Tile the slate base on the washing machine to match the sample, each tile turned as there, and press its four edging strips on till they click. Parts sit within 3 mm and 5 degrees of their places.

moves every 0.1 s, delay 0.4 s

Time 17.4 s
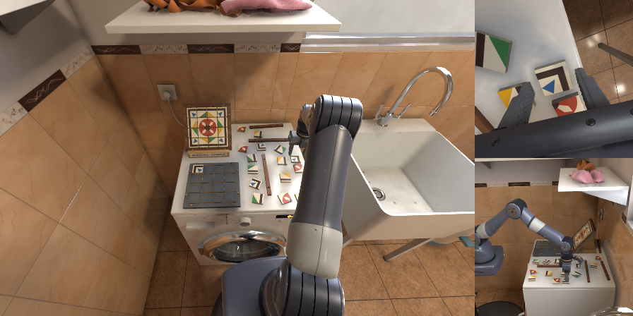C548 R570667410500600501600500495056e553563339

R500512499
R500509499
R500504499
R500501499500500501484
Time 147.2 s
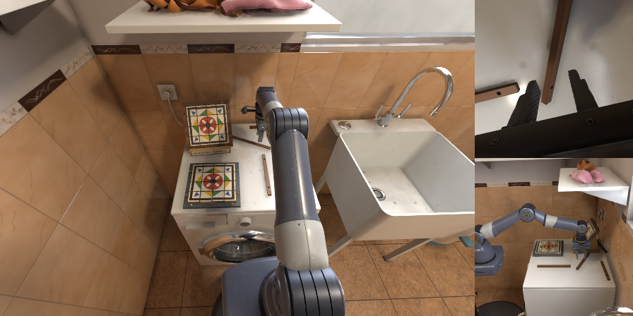C548 R526660431499600501492499600040e531577349

hold
hold
R500500499
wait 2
R500499499
hold
R500499499500501500500
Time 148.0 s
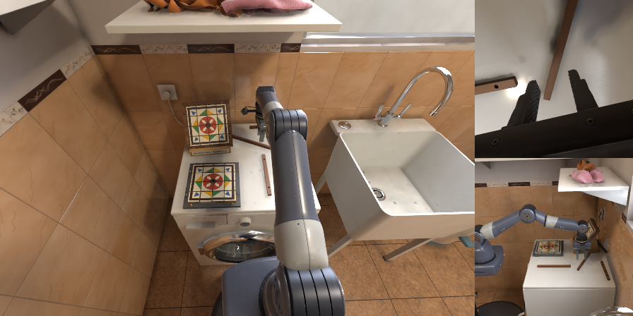C548 R527660431500600500489500599040e531578350

R501499499500507500500
R503499498501514500500
R505499497501525500500
R506499496500533500500
R506500497500529500500
R505500498500519500500
R502499498500509500500
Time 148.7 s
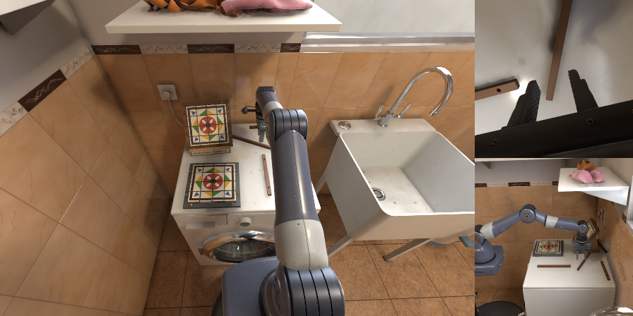C548 R528660431500600500500500600040e531578349

hold
hold
hold
R499499505502501501460
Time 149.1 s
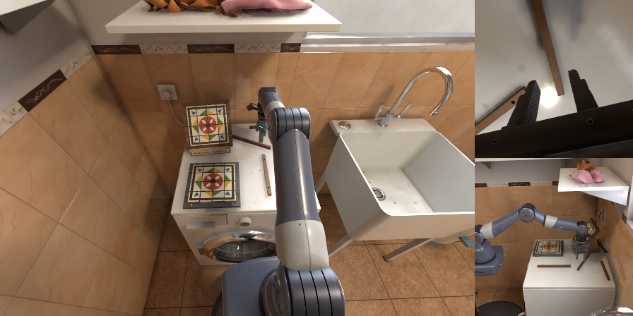C548 R530660430501600500538500592040e532577349

R498499513505503503500
R495499524510506504500
R493499534515508505500
R491498540517510506500
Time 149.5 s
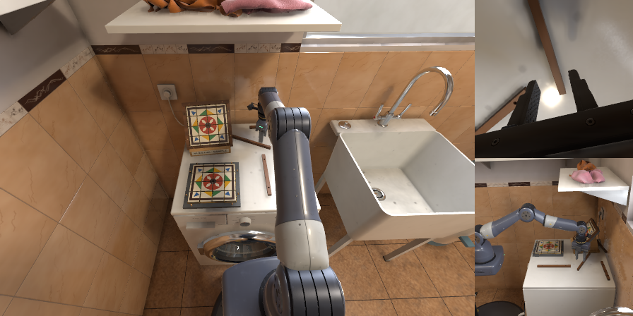C548 R530660430500600500541500591040e532576349

R491497544518512506500
R491497545519513505500
R491497545520513504500
R492498543519513504500
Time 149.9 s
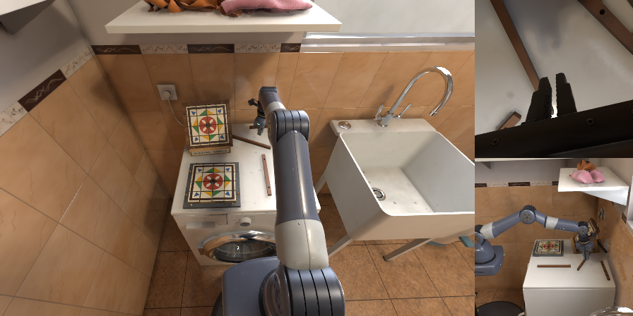C548 R527660442495598517550488586005e532579350

R494501538517512504500
R496507524511508502500
R498511511505504501500
R500508503502501500500
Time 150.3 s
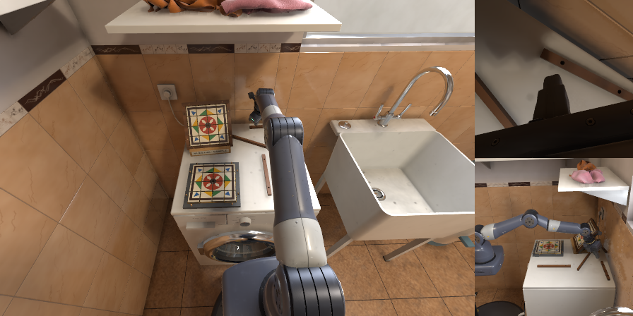C548 R523659461494590544566471569000e531587353

hold
hold
hold
R500501498
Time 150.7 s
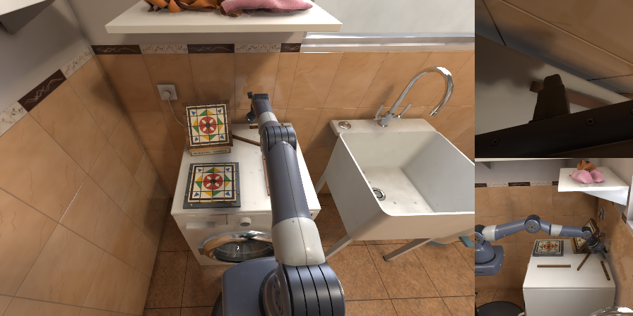C548 R521663470496583555574465558000e529596355

R501505498
R501510498
R501514498
R500512499
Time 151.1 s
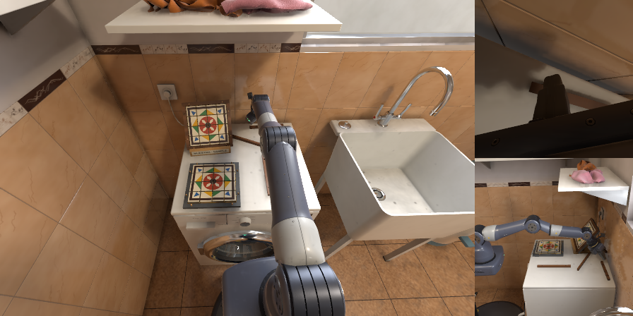C548 R522663471496583556573464558000e529596355

R500508499
R500504499
R500503498
R499503494498500500500
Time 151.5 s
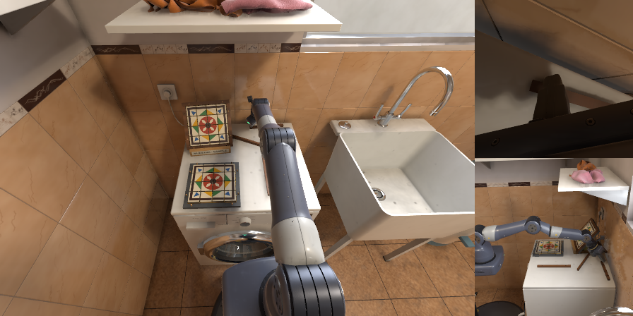C548 R522668470496583556573464558000e529598355

R496504487496499499500
R492504475493498498500
R489504466490498498500
R487505461488498498500
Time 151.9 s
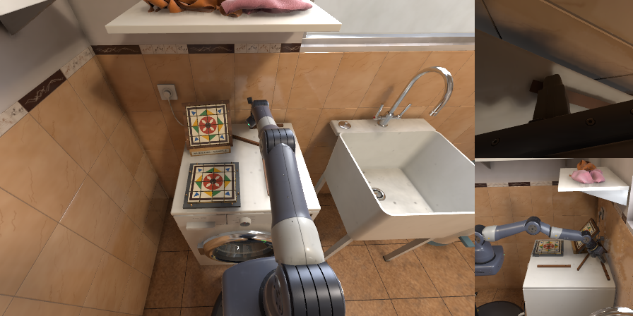C548 R522669470496583556573464558000e529599356

R486505459489497498500
R486504458492498499500
R486504457494499500500
R487504458
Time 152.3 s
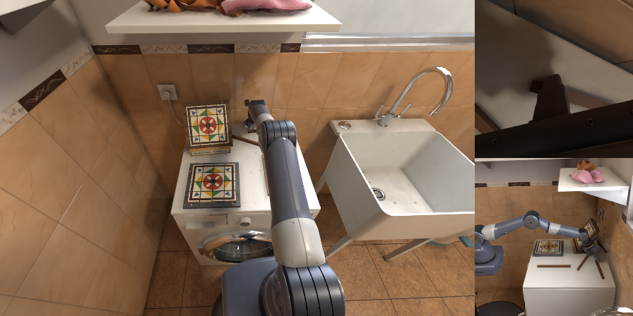C548 R518669460497588547571469563000e527590354

R488504461
R491504470
R494503479
R498499488
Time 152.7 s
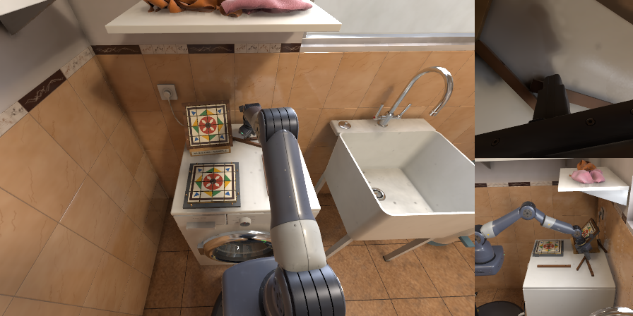C548 R512670444497592539569474567000e524576348

R499494494
R500486498
R502481499499497500500
R510481498494485498500
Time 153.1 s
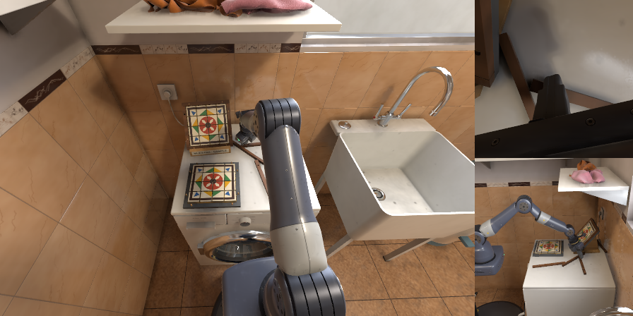C548 R509670433497592538569474567000e522567343

R519485498489473497540
R524491498486467496500
R526496497485465494500
R526498497487465492500
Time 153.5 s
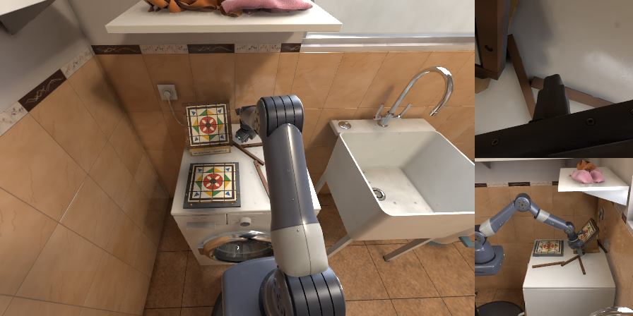C548 R509664432496593536566475571000e523564341

R525498497489467491500
R520498498492476492500
R513499498495485494500
R506499498497492497500
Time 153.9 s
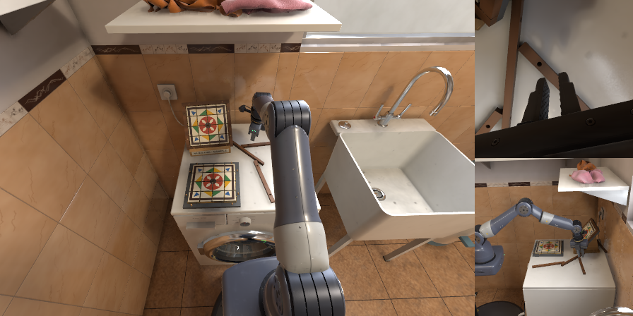C548 R519661432492599512522490597020e529569345

R502499499
hold
hold
R500501500501500500486
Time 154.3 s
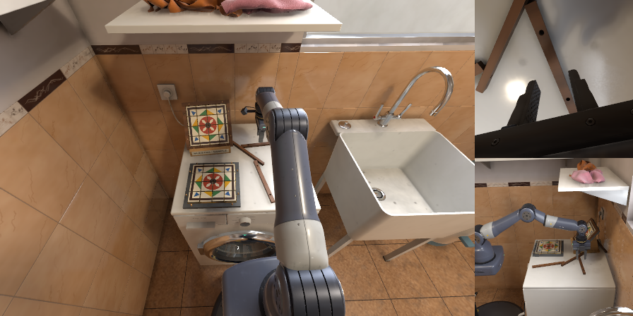C548 R527660431500600500490500599040e531577349

R500504500501499500500
R500513501500498500500
R501521502500497500500
R501522501
